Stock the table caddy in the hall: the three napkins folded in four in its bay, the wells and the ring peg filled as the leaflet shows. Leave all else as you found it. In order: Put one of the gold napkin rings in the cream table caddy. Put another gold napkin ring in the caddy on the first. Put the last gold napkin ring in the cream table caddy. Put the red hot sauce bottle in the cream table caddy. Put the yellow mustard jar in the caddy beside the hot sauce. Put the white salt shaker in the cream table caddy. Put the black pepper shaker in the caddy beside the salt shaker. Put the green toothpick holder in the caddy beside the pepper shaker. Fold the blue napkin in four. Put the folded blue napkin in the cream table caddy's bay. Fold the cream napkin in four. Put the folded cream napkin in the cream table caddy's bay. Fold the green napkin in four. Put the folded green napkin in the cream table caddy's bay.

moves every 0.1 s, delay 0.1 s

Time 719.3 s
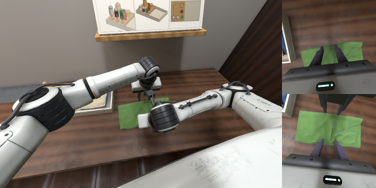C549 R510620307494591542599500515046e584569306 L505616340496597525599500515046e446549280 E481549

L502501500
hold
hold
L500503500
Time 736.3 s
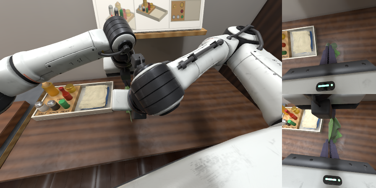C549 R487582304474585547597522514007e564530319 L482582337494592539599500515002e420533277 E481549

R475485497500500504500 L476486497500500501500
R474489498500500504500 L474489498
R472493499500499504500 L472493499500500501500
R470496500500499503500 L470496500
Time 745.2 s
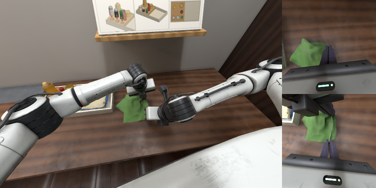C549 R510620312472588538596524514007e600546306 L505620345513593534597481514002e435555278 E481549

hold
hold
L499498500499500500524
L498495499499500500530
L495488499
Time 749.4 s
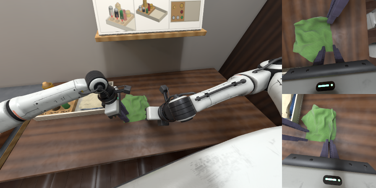C549 R510620312472589537596524513007e600546306 L481621313527596503515499401032e402554266 E481549

L500506501
L501504501
L501504500500500500495
L501504500
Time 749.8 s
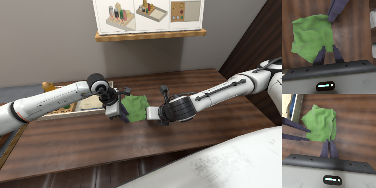C549 R510620312472589537596524513007e600546306 L481624313527596503515499401032e403555266 E481549

L501504500500500500500
hold
L500503499
hold
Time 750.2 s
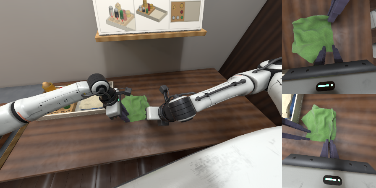C549 R510620312472589537596524513007e600546306 L482624314527596504514500401027e403555266 E481549

L499504499499500500495
hold
L499504499499500500495
hold
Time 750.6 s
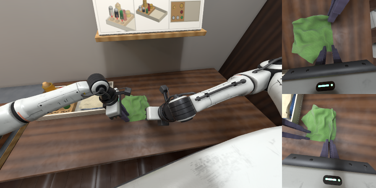C549 R510620312472589537596524513007e600546306 L482624314527596504514500401018e403555266 E481549

L500504499500500500496
hold
L499504498499500500497
hold
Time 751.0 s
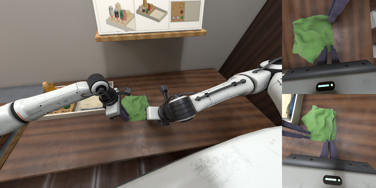C549 R510620312472589537596524513007e600546306 L482624314527596504514500401011e403556266 E481549

L499504499499500500497
hold
L500505499499500500497
hold
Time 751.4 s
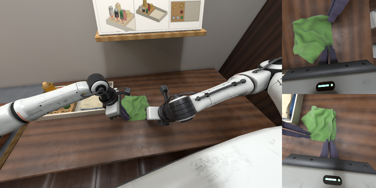C549 R510620312472589537596524513007e600546306 L482624314528596504514500401002e403556266 E481549

hold
L499504498
hold
L500505499
hold
hold
L499504499
hold
hold
hold
hold
L500505499
hold
hold
L499504499
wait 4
L500505499
hold
hold
L499504499
hold
hold
hold
L500505499
hold
L499504499
hold
hold
hold
L500505499
hold
hold
L499504499
hold
hold
hold
L500505499
hold
hold
L499504499
hold
hold
hold
L500505499
hold
hold
L499504499
hold
hold
hold
L500505499
hold
hold
R500497501 L500501499
R500493502500499500500 L500496499500500501500
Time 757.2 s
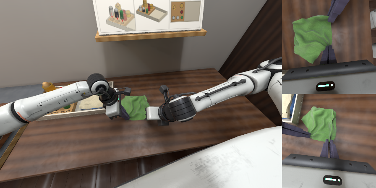C549 R510620312472589537596524513007e600546306 L482624314528596504514500401002e403556266 E481549

R501486503499499500500 L500486501
R501481504 L501478502
R501478505499499500500 L502474503500499500500
R502477506499499499500 L502473505
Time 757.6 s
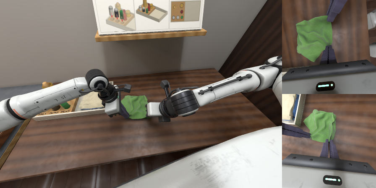C549 R510614313472589536596525514007e602542305 L482618314527596504514500401002e403553267 E481549

R504476508498500499500e507483497 L504472506
R505476509498500500500e508482495 L506473508
R506476510 L507474509
R507476511498499500500 L507474509
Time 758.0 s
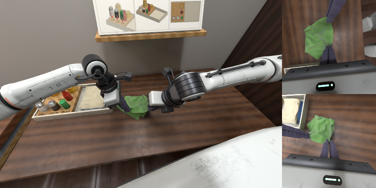C549 R512604317472590534596524514007e605535303 L484606317527596504515500401002e405547270 E481549

R507475511 L507473510
R507475511498500500500 L507475510
R508476511498500499500 L508474510
R507476510 L507474509
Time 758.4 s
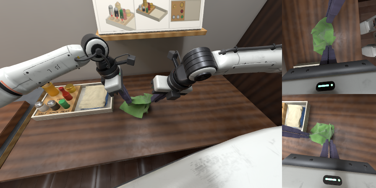C549 R515592321472591531596525514007e609530300 L487594321527596504515500401002e410540273 E481549

R507475509499500500500 L508474508
R507474508499500500500 L508473508
R508475507499499499500 L508473507
R508475508498499500500 L508473506
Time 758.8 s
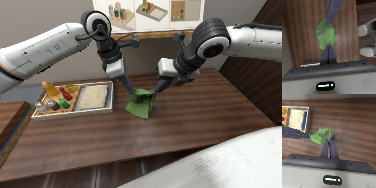C549 R518581325472591529596524514007e612527297 L490582325527596504515500401002e415533276 E481549

R507476507 L507475506
R506479506e501490497 L506478506
R504484504499500499500e498491500 L504484504
R503490503 L503490502
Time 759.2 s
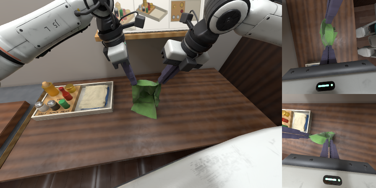C549 R522570328472592527596525515007e613524295 L493571327527596504515500401002e421527277 E481549

L502496501
R500499500
hold
R500500500
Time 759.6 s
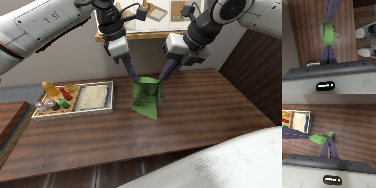C549 R522568329473592527596524515007e612523296 L494568328527596504515500401002e422525278 E481549

hold
hold
hold
hold
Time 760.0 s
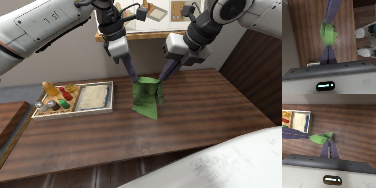C549 R522568329473592527596524515007e612523296 L494568328527596504515500401002e422525278 E481549

hold
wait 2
R502502500 L502502500
R506505499499500500500 L506504499500500499500
R511510498498500499500 L511508498500500498500
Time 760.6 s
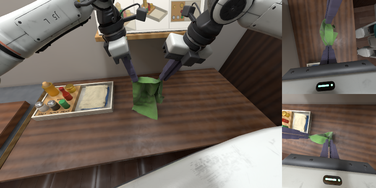C549 R523568329473592527596524515007e613523295 L495569328527596504515500401002e422526278 E481549

R514514497498500498500 L514511497501500497500
R515516496498500498500 L516513497501500496500
R516517496497499498500 L516515497501500496500
R515518496497499498500 L515517496
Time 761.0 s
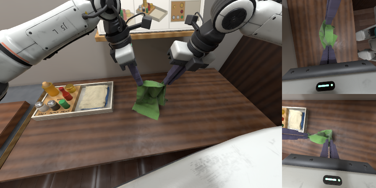C549 R528574328475594524596522514007e616526292 L500573327531595505515500401002e423529278 E481549

R512520497497500498500 L513519496500500498500
R509522497498500498500 L510520497
R506522497499500498500 L506522497
R502522497499500499500 L502522497
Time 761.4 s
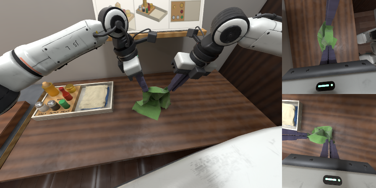C549 R534583326477595520597520514007e620529288 L506582325534594505515500401002e424534278 E481549

R498522497 L498522498
R493521498 L493521498
R489520498 L488520498
R486518498 L485519497
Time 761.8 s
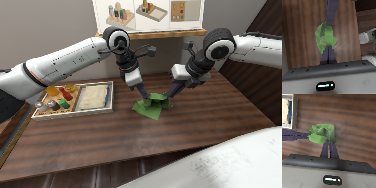C549 R533592325478596519597520514007e619531289 L505591324534594505515500401002e422540278 E481549

R484517497e488500513 L484518497
R483517497 L484517497
R483516497501500501500 L483516496
R483516496501500502500 L482516496
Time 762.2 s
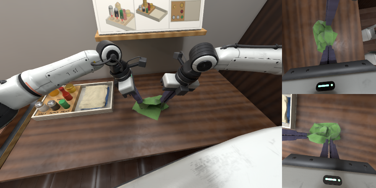C549 R526600324478596519597519514007e614532295 L498599323534594505515500401002e415544275 E481549

R482515496 L482516496
R482515496501500501500 L482515496
R481515496501500501500 L482515496
R481515495501500502500 L481515496
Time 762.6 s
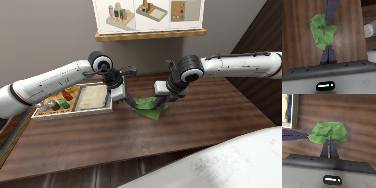C549 R517608322476595520597521514007e607536302 L489607321534594505515500401002e407549270 E481549

R482515496 L481515496
R483514496501500502500 L483514495
R485512496 L485513496
R489509497501501501500 L489510497
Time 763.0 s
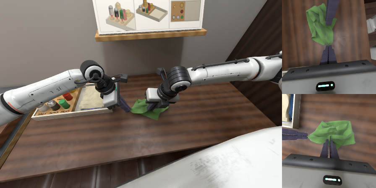C549 R510614320474594521596523514007e602539305 L482613319534594505515500401002e402552267 E481549

R493506498501501501500 L493506498
R497503499501500501500 L496502499
hold
L500500500
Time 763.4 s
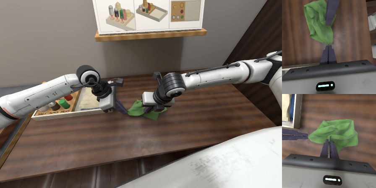C549 R507617319473594523596524514007e599541307 L479616318534594505515500401002e400553265 E481549

hold
R500499500500500500521
R500498500
R500496500500500500529
R502491500e503493499
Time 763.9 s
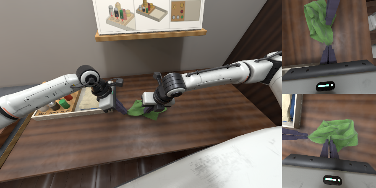C549 R507616319473594523596524514023e599541307 L479616318534594505515500401002e400553265 E481549

R503485500499499500500e505489498
R505481501499501500500e506489497
R508481501498504500500
R511485502496507500500
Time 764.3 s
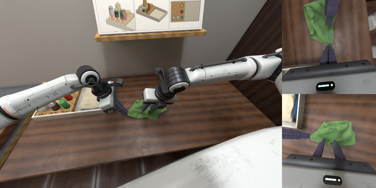C549 R508611320473594522596524513036e601537306 L479616318534594505515500401002e400553265 E481549

R512491504495510500500
R513496505494513500500
R514498506494514500500
R515498506494515500500
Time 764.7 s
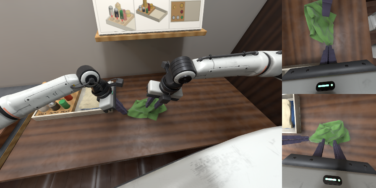C549 R514606321476595519597525494036e605535303 L479616318534594505515500401002e400553265 E481549

R514498505494515500500
R514499505493514500500
R514499505493514500500
R513499505494515500500
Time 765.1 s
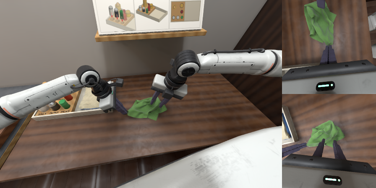C549 R520605323479597514593524473036e608535301 L479616318534594505515500401002e400553265 E481549

R512500505494514500500
R511501505494514500500
R510502506493514500500
R509502506493514500500
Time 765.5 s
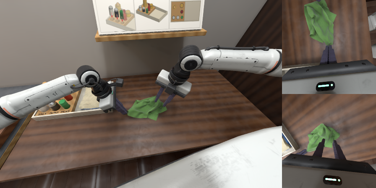C549 R525605325482598509585521451036e610535299 L479616318534594505515500401002e400553265 E481549

R508503506494515500500e502498499
R508503506494515500500e502497499
R508502506494514501500
R508502506494514501500
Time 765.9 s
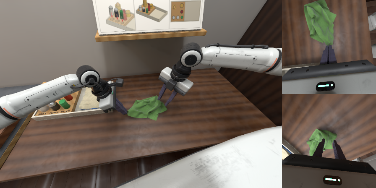C549 R529607328483598503571515431036e611535299 L479616318534594505515500401002e400553265 E481549

R507503506494514500500
R507503506493514500500
R507504505493514500500
R505507504494513500500
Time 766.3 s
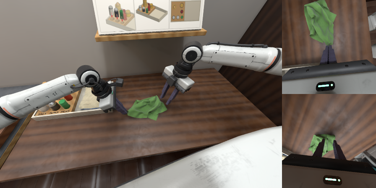C549 R532608331482598497554507416036e611535298 L479616318534594505515500401002e400553265 E481549

R503510503495512500500
R501510502497509500500
R500508500498505500500
R499505500
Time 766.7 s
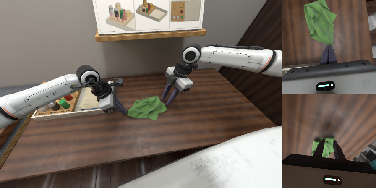C549 R534611332481598493538501408036e611537298 L479616318534594505515500401002e400553265 E481549

hold
hold
hold
R501501498501500499475
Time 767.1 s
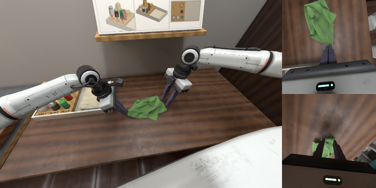C549 R534613332481598492537500407036e610537299 L479616318534594505515500401002e400553265 E481549

R502504495502500497464
R502508492503501494500
R502511489503501492500
R502513489503500491500
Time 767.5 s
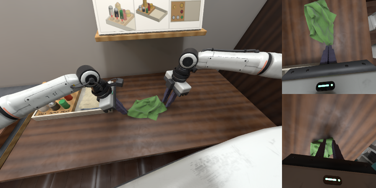C549 R534615330487599495536500407015e610537299 L479616318534594505515500401002e400553265 E481549

R502513491503500492500
R501511494502500495500
R501508497501500497500
R500504498501500498500
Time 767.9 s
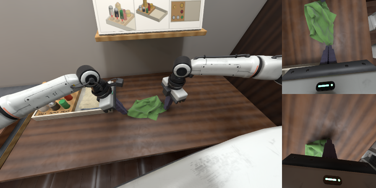C549 R535620326497600499536500407000e607538302 L479616318534594505515500401002e400553265 E481549

hold
hold
hold
R500501501
R500503501
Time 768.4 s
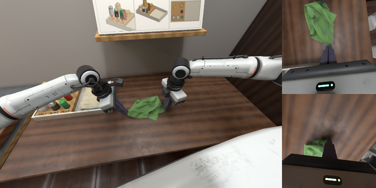C549 R535621326498600500536500407000e606539302 L479616318534594505515500401002e400553265 E481549

R500505500
R500506500
R500506500
R500506500
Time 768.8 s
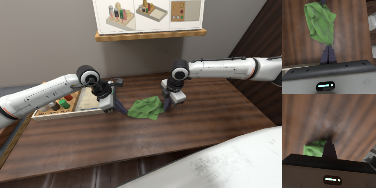C549 R535623326498600500536500407000e606540302 L479616318534594505515500401002e400553265 E481549

R500505500
R500504500
R500505500
hold
hold
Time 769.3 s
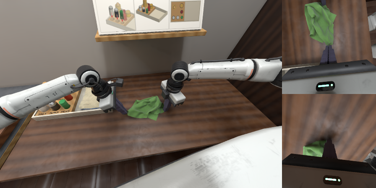C549 R535624326498600500536501407000e606540303 L479616318534594505515500401002e400553265 E481549

hold
R500506499 L499500500
L497499499
L495498499
L495498499
L495499498
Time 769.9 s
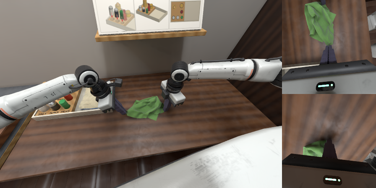C549 R535624326498600500536501407000e606540303 L477616318534594505515500401002e399553264 E481549

L496499498
L496499498
L495498498
L495498498
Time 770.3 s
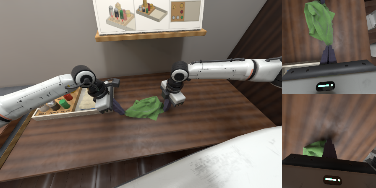C549 R535624326498600500536501407000e606540303 L476615317534594505515500401002e397553263 E481549

L495499499500501500500
L495499499
L495499498
L495499498
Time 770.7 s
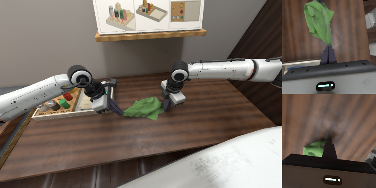C549 R535624326498600500536501407000e606540303 L473614316534594505514500401002e395552262 E481549

L495499498
L495498499
L495498499
L495499498
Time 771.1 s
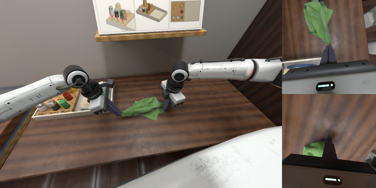C549 R535624326498600500536501407000e606540303 L471613315534594505514500401002e393552260 E481549

L495499498
L496499498
L495499499
L495499499
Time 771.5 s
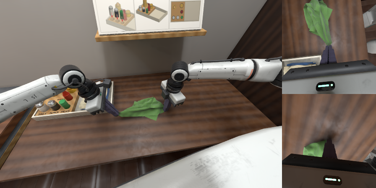C549 R535624326498600500536501407000e606540303 L469613314534594505514500401002e392551259 E481549

L495499498
L495499498
L494499498
L494499499
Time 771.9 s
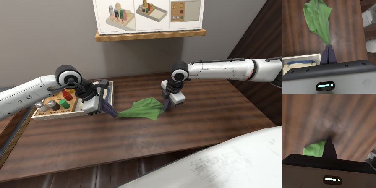C549 R535624326498600500536501407000e606540303 L467612313534594505514500401002e390551257 E481549

L494499499
L494499498
L494499498
L494499498
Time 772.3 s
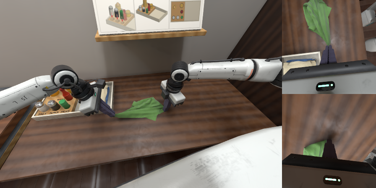C549 R535624326498600500536501407000e606540303 L465611312534594505514500401002e388551256 E481549

L493499498499500501500
L492499498
L492499499
L492499499
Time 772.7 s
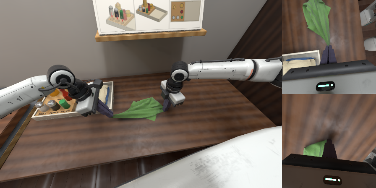C549 R534624326497600500536501407000e606540303 L463611311534594505514500401002e387550254 E481549

R504505500 L492499498
R504506500 L491499498
L491499498
L500500500500500500500
